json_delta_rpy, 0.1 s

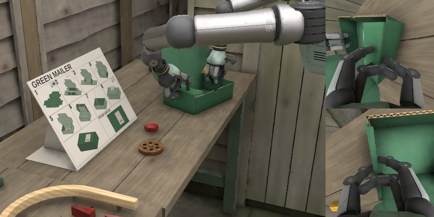R 572 -109 53, 2 7 -100, 9 99 8, 0, tips 0 -20 143, 23 2 142, 0 -25 89, -23 2 142. L 588 127 80, -5 -67 -74, 5 74 -67, 0, tips 0 17 138, 23 -21 146, 0 21 98, -23 -21 147. Base. Camera -391 1446 702, 58 -72 -39, -78 -63 1

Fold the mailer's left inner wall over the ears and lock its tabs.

{"right": {"position": {"x": -0.1, "y": -0.4, "z": 0.1}}, "left": {"position": {"x": -0.1, "y": -0.5, "z": -0.1}, "rotation": {"roll": 0.7, "pitch": -0.3, "yaw": -0.2}, "index": {"index_x": 0.0, "index_y": 1.0, "index_z": 0.4}}}
